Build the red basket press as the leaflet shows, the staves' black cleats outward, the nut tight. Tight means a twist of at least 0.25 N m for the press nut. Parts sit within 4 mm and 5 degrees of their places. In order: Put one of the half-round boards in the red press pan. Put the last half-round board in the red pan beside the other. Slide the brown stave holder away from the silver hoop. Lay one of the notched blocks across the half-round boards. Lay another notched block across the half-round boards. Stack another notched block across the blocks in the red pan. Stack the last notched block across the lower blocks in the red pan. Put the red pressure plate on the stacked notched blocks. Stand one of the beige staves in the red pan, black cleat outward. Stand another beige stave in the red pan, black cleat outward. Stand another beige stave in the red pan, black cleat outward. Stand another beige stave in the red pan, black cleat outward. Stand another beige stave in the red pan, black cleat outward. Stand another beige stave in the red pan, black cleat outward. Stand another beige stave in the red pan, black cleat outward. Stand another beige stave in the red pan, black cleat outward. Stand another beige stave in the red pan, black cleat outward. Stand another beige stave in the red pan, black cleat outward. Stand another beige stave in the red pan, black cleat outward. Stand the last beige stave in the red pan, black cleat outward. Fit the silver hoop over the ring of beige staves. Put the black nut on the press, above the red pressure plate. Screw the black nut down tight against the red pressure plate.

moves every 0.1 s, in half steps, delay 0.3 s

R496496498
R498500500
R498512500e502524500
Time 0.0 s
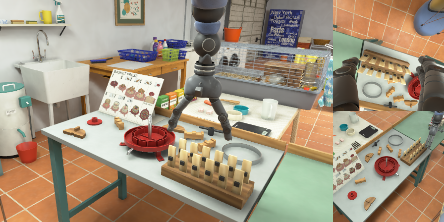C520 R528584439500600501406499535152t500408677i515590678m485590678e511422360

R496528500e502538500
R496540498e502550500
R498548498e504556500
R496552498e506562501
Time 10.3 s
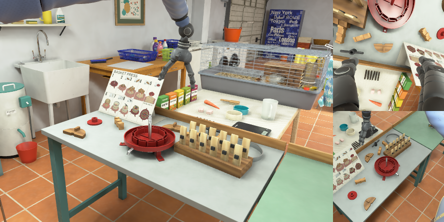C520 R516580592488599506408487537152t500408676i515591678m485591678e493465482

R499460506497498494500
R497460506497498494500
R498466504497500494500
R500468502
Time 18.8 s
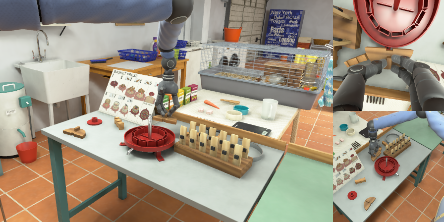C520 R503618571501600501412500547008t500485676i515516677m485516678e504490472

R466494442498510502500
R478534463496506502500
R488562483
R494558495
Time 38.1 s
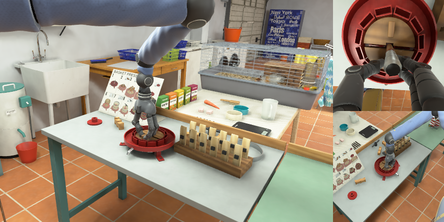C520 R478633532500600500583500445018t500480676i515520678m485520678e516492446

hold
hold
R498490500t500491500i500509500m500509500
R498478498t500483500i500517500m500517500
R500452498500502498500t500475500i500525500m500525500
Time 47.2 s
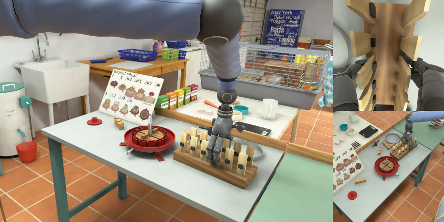C520 R561636492501600500439501421082t500444677i515548678m485548678e524499401

R473496449498498500500t500517499
R471496451498496500500e496498461
R469496452t500518499
R469496452
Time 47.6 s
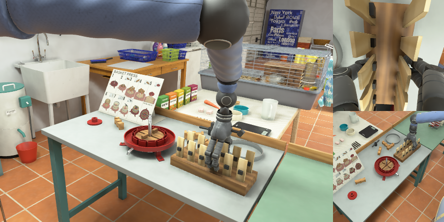C520 R557636481500600501440501420082t500444677i515548678m485548678e524499390

R469496456500498502500
R470496461500496502500
R474496465
R479496474
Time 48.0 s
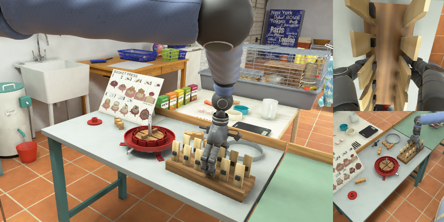C520 R552636472501600501441501419082t500444677i515548678m485548678e523499379

R482496482
R489496489
hold
hold
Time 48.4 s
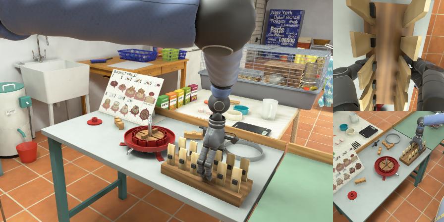C520 R548636466501600501442501419082t500444677i515548678m485548678e521500372

hold
hold
hold
hold
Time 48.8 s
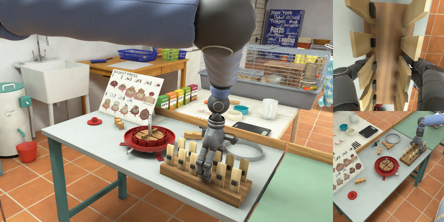C520 R547636465500600501442501419082t500444677i515548678m485548678e521500370

Rt500509500i500494500m500495500
Rt500499500i500499500m500499500
Rt500498500i500501500m500501500
Rt500497500i500503500m500503500
Rt500497500i500504500m500504500
Rt500493500i500512500m500512500
Rt500485500i500519500m500518500
Rt500488500i500517500m500517500
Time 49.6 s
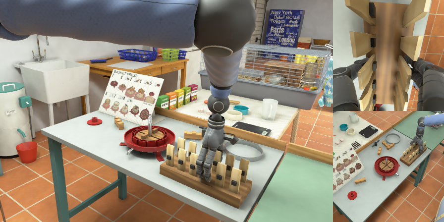C520 R547636465500600501442501418087t500441677i515550678m485551678e521500370

Rt500493500
hold
hold
hold
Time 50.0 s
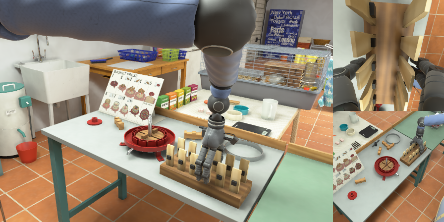C520 R547636465500600500442500418118t500428677i515568679m485568678e521500371

hold
hold
hold
hold
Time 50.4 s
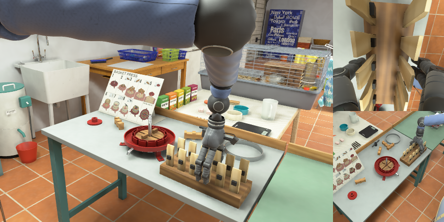C520 R547636465500600500442500418120t500428677i515570679m485570678e521500371

hold
hold
hold
hold
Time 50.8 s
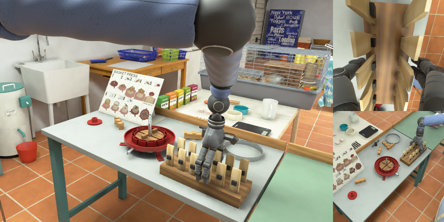C520 R547636465500600500442500418120t500428677i515570679m485570678e521500371

R496484500
R496464500
R498442500
R498428500
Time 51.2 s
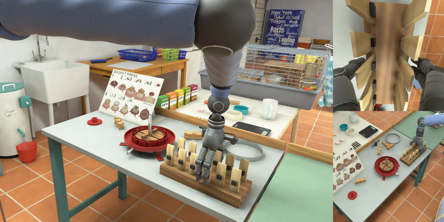C520 R547635465500600500442500418120t500428677i515570679m485570678e521500371

R498422500
R498420502
R498430502
R498452500
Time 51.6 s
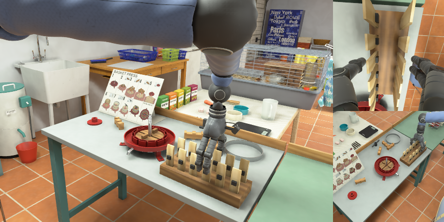C520 R547623465500600501442501418120t500428677i515570679m485570678e520500367

R498472500
hold
hold
hold
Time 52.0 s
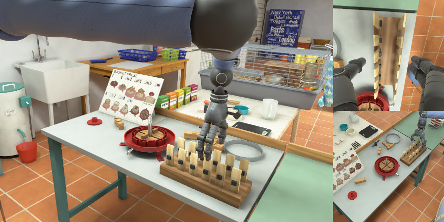C520 R547611466500600501442501418120t500428677i515570679m485570678e519499364

R496488500
R496480500
R496480500
R496486500
